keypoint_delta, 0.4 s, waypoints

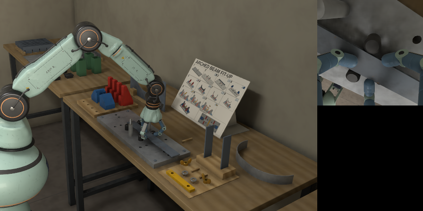R -16 804 1504, -8 99 8, 55 11 -83, 41, tips 0 -29 133, 25 13 133, -26 13 133. Base. Camera 1706, 1 40 92, 100 -4 0

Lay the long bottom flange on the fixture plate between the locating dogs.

R499516500510503487493499512t500500501i495499497m505499497 B500500500
